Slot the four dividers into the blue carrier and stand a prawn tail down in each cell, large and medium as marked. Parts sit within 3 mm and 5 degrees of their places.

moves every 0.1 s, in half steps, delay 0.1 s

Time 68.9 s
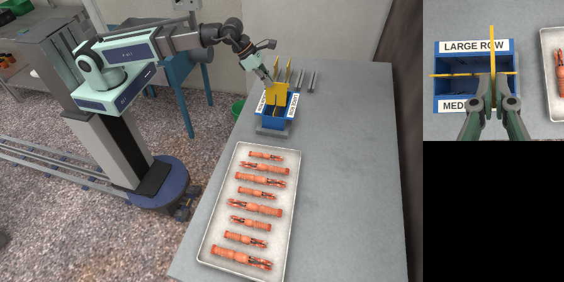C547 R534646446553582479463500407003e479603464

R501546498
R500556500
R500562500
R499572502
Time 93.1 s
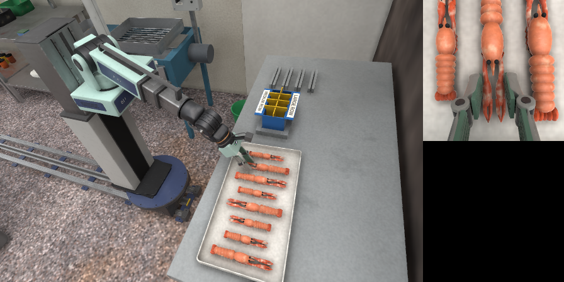C547 R507695393553583481468499405025e458643419

R503464503
R509436513494490500500
R517418528485478502500
R528398546472460504500
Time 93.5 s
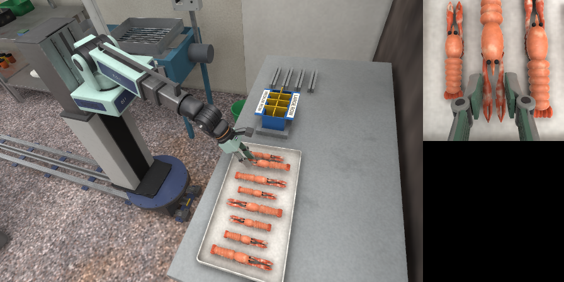C547 R508689394553583482470498405025e458639420

R539390559460446507500
R545388567450434508500
R544390569445428509500
R544392569443428508500
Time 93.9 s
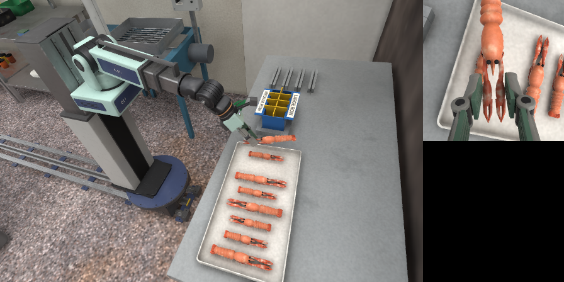C547 R514671404556580480502474403025e461625428

R543394567441428508500
R545398567439430509500
R545404567438430511500
R547410568436430511500
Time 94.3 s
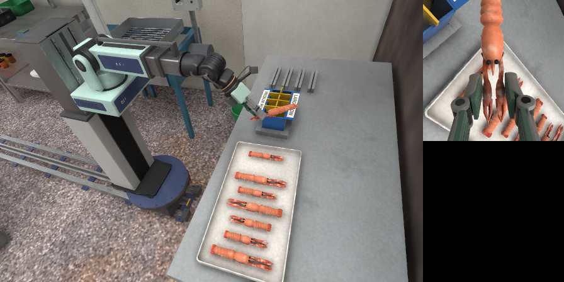C547 R521653416561576477540445427025e463613439

R545418567436432513500
R545428567436432513500
R545436567433434514500
R545446567433436514500
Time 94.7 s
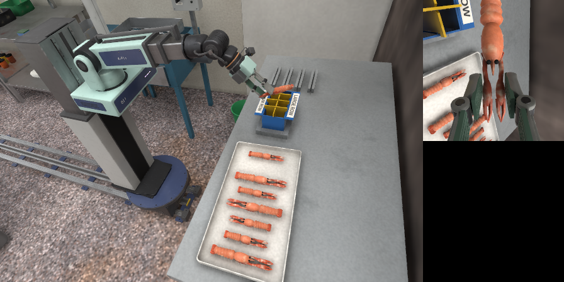C547 R528639428566571475566430473025e467603450

R545454567432436513500
R546464570431438515500
R546470570431438515500
R547480574430440517500
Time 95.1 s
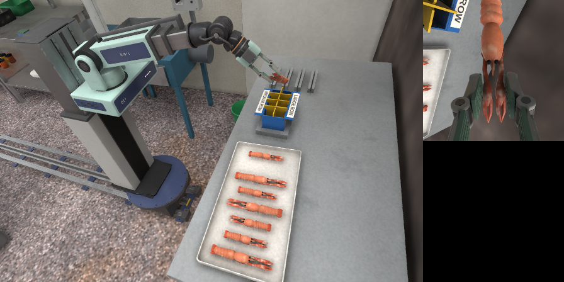C547 R535632439570566473571435527025e471599461

R550486577430442517500
R558494588430444519500
R564500596432446520500
R560510593436450519500
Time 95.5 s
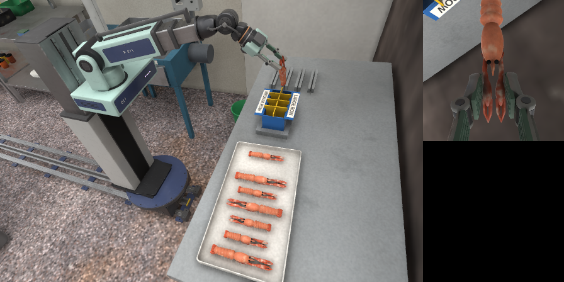C547 R544629453574561471559462571025e477599472

R552518580443456517500
R534524556455466512500
R521526533466474509500
R508518515
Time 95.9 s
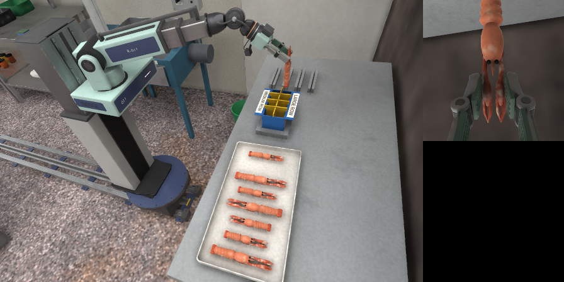C547 R552632466576557470541494591025e483602485

R503510505491492502500
hold
hold
R500500500
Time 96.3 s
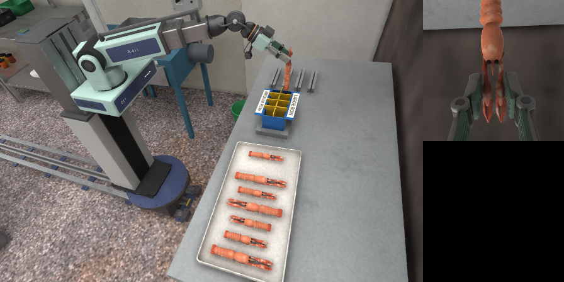C547 R552634467577556470536500593025e484605486

hold
R500508500
R501522498500502500500
R501546498
R502572499
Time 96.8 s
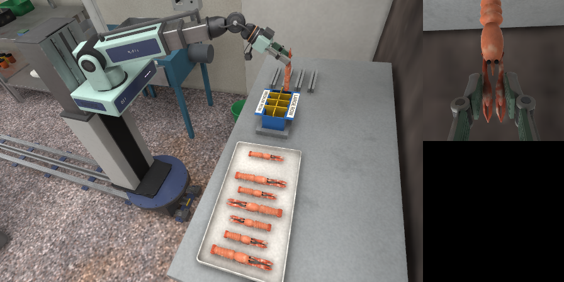C547 R552636467577556470537500593025e484606486

R500592500
R500602500
R498596501
R500582500
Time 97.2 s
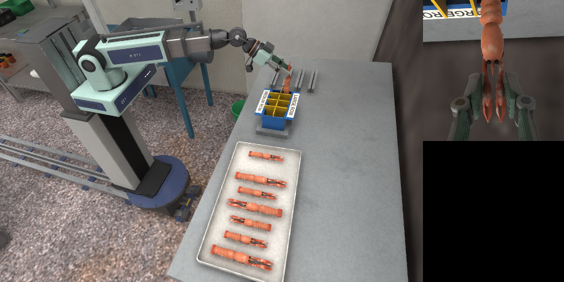C547 R553651467577556469537500593025e484618486

R500562500
R500546500
R500530500
hold
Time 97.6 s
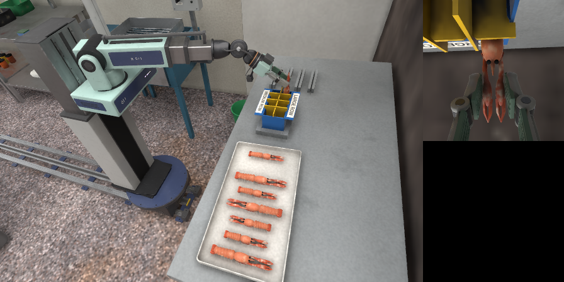C547 R553662467577556469537500593025e484628486

R500506500
hold
hold
R500500500500500500510
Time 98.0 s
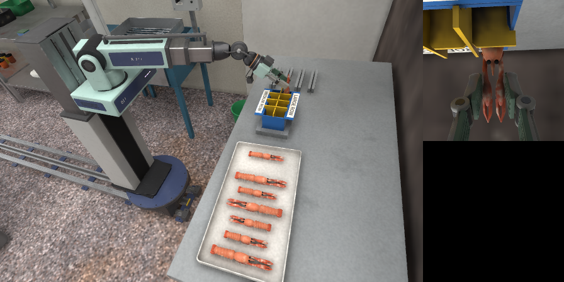C547 R553663467577556469537499593025e484629486

R500500500499500502504
hold
hold
hold
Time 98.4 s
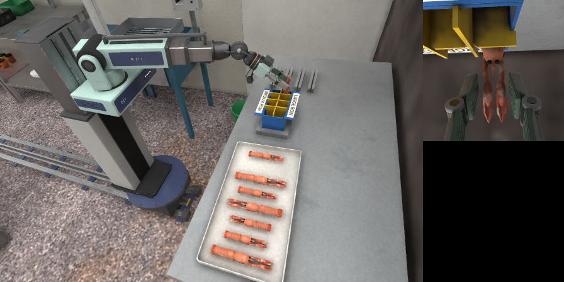C547 R553663467577557469537500593030e484629486

hold
hold
hold
hold
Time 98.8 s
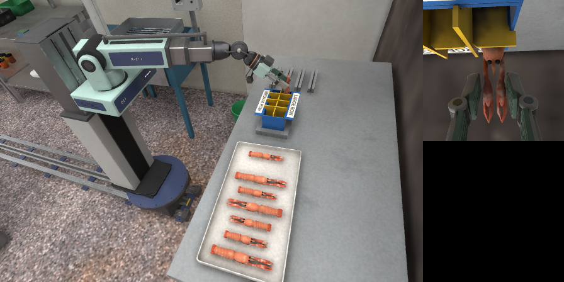C547 R553663467577557469537500593030e484629486

R486490506
R472480511
R449464516
R434456512504502499500
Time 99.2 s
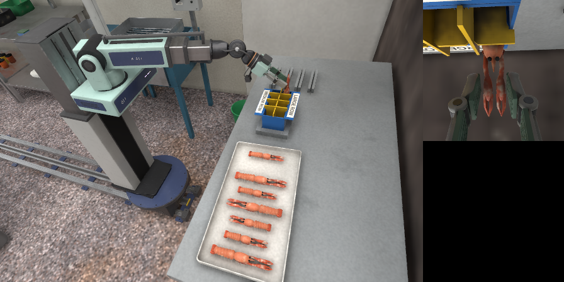C547 R550661468577557469537500593030e482628487

R432462489524516497500
R439474459545532495500
R451488433562548495500
R459496419568554497503
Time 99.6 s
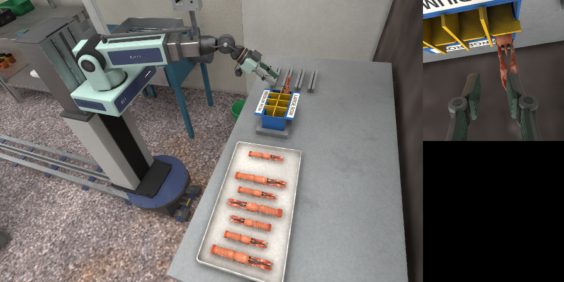C547 R539655465574560470547485587030e473621485

R463500414569558499500
R465502413568560501500
R466504415565562506500
R470504418564564510500
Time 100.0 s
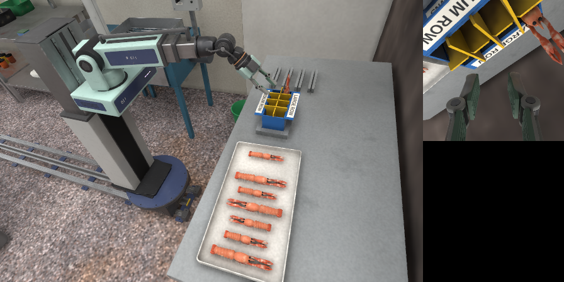C547 R533655450564572474572456554033e472616472

R472508419561568514500
R474508417558570515500
R477512416553572520500
R480516417550574521503
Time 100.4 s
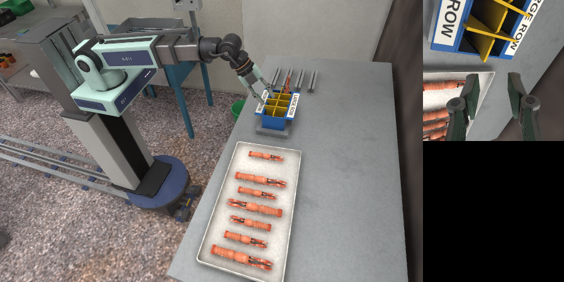C547 R529657437548585480588452506033e477610458

R483518416545576524500
R485522414540576526500
R487524411537578530500
R491526410533578530500
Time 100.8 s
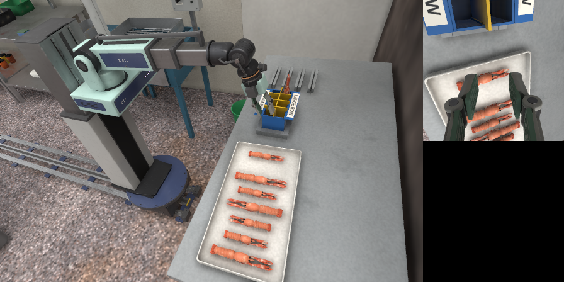C547 R526660422527595487585470457036e487608442

R494530407528580533500
R497534403523580536500
R500538402520582539500
R503540399515582540503
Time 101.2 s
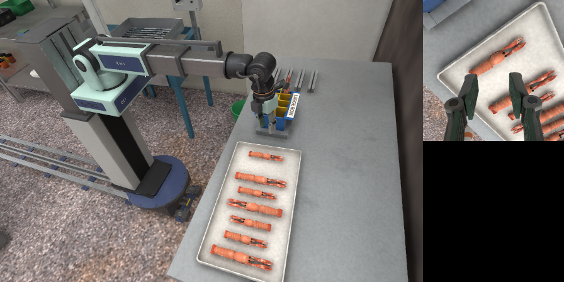C547 R526665406504600496559495419036e500609423

R505542397510580543500
R508544396504578543500
R507550392500576544500
R507554392496572543500
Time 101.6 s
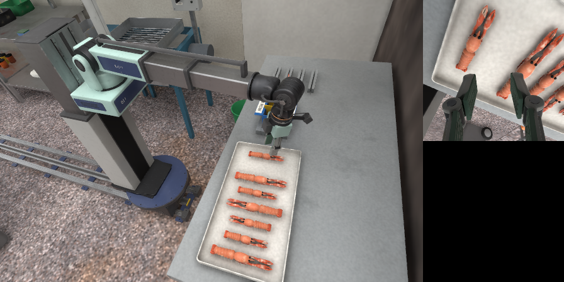C547 R527672389479598505515509402039e516616402

R505560404495564540500
R505562424493554538500
R503556453493540529500
R502546473494528521500
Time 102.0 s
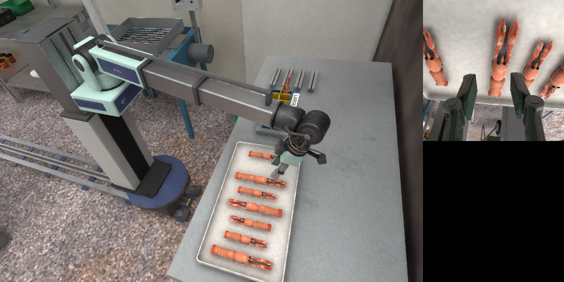C547 R529682374461591513477504403039e529627382

R501528490
hold
R500504500499502502500
hold
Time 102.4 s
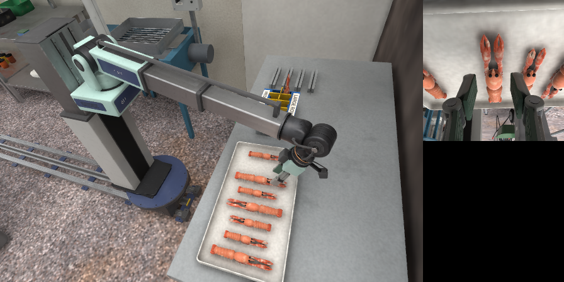C547 R529687371456588515468500405039e533635377

hold
hold
R499512502
R499528502
R499542502
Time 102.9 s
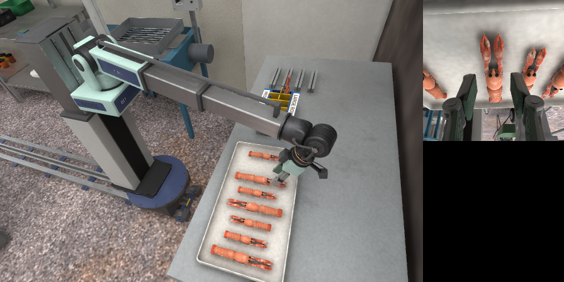C547 R529687371455588515468500405039e534635377

R500546500
R500536500
R500522500
hold
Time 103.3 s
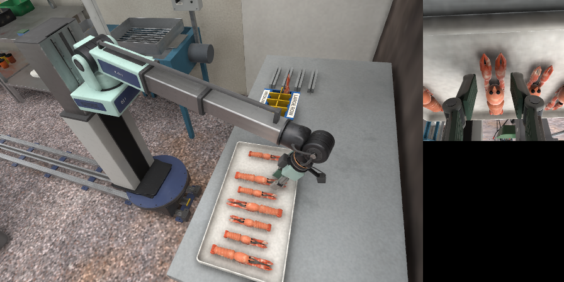C547 R529694372455588515468500405039e534641377

hold
R500500500500500500484
hold
hold
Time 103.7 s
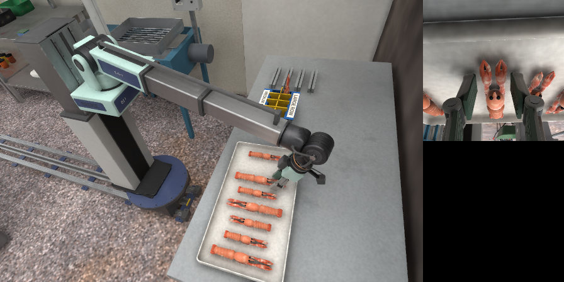C547 R529695372455588515468500405038e534642377

hold
hold
R500500500500500500496
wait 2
R500482500
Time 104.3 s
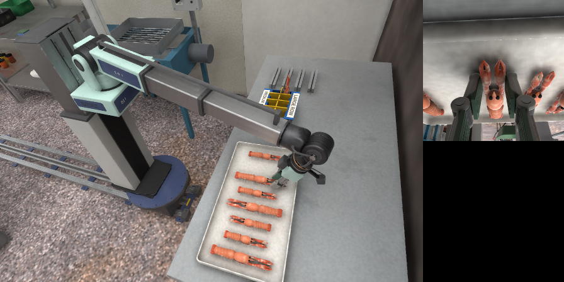C547 R529695372455588515468500405026e534642377

R501462502
R503432518497500495500
R508412536493502488500
R514394560488504476500
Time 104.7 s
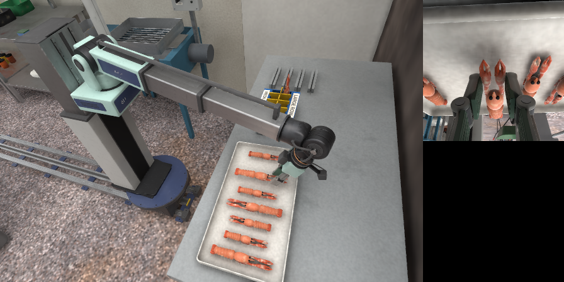C547 R529688373457589515467500405026e533637378

R519382578483506466500
R522376590477510456500
R524376595475512451500
R526376595476514447500
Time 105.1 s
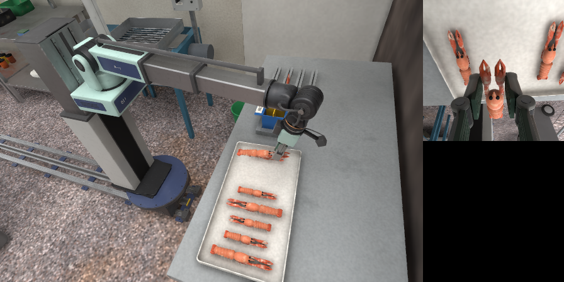C547 R532669386477597506463497407026e526617393

R528378596476514445500
R529382600478516441500
R529388607477516437500
R531398615477516431500
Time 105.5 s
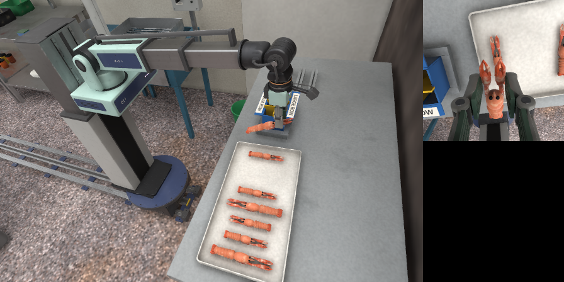C547 R536648402509599494455499411026e511597414

R534408625474514424500
R535424635474512419500
R538442642473506421500
R536464648470498431500
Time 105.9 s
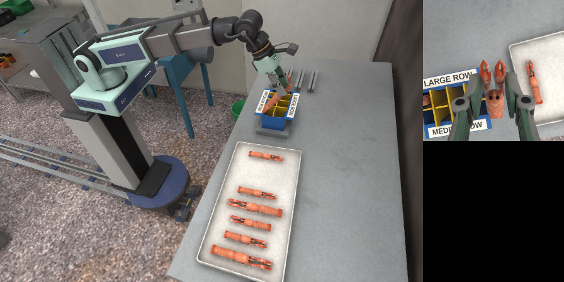C547 R541633424549584478449508415026e493590441

R538482649469490443500
R532500639467484457500
R528512619465482469500
R519522585469484478500
